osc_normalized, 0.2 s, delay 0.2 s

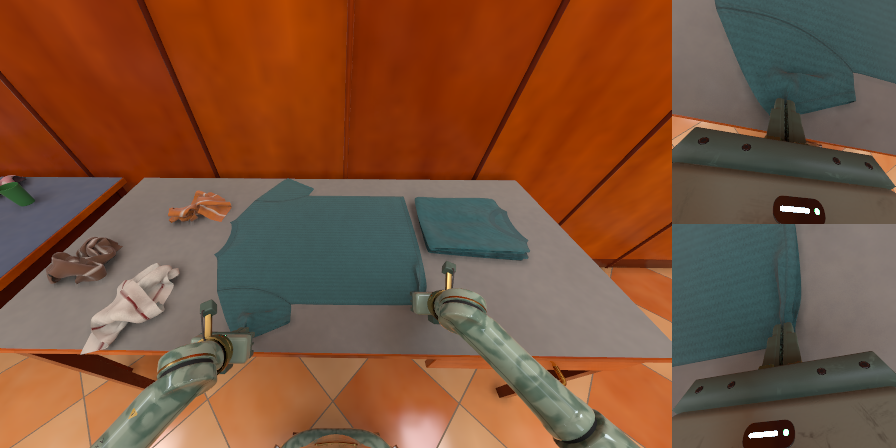R 448 -239 781, 56 0 -83, -1 -100 0, 2. L 349 232 789, 57 0 -82, 0 -100 0, 2. Base. Head 0 45. Camera 149 0 1373, 71 0 -71, 0 -100 0

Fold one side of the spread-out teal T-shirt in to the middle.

[0.008, -0.001, 0.041, 0.001, 0.042, 0.000, 1.00, 0.034, 0.000, 0.104, -0.003, 0.033, 0.000, 1.00, 0.000, 0.000, 0.000, 0.000, 0.000]
